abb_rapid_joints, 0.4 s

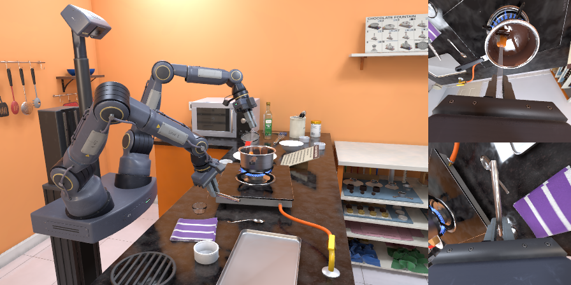R joints -3 42 28 101 -36 35 73, 477 34 974, 16 39 -91, -35 -84 -42, 12. L joints -30 25 -61 74 25 66 126, 560 342 1175, 43 -16 -89, 37 93 1, 11. Torso joints 546. Base. Camera 814 -1003 1430, -30 92 -24, 95 30 -1
T_ROB_R: MoveAbsJ [-3.1,42.4,28.5,101.0,-35.8,35.1,73.0], vmax, fine, tool0;
T_ROB_R: g_MoveTo 12.0;
T_ROB_L: MoveAbsJ [-29.9,25.3,-60.7,74.0,25.5,66.0,126.1], vmax, fine, tool0;
T_ROB_L: g_MoveTo 11.3;
Set_torso [546.3];
Set_base [0.0,0.0,0.0];

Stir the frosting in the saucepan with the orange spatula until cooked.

T_ROB_R: MoveAbsJ [-3.1,42.3,28.5,101.1,-35.8,35.0,73.1], vmax, fine, tool0;
T_ROB_R: g_MoveTo 0.0;
T_ROB_L: MoveAbsJ [-16.1,36.9,-54.5,55.0,33.3,72.8,127.2], vmax, fine, tool0;
T_ROB_L: g_MoveTo 0.2;
Set_base [-0.2,0.1,0.0];
